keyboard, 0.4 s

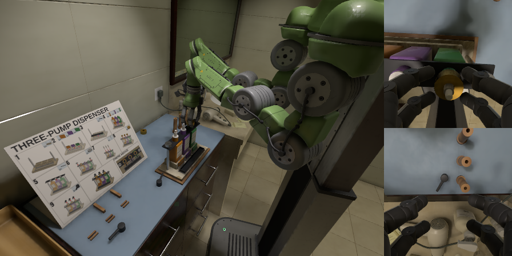R 42 421 1059, 0 100 0, -88 0 47, 49, tips 19 -32 146, 18 33 146, -18 32 146, -18 -32 146. L 31 457 797, 0 100 1, 46 0 89, 32, tips 19 24 146, 18 -24 147, -18 -24 147, -18 24 147. Base. Camera 650, 4 52 85, 100 -8 0

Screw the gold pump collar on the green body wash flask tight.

L> f1 e4 x16 thumb 0 -7 0 index 0 9 0 middle 0 7 -1 ring 0 -8 0
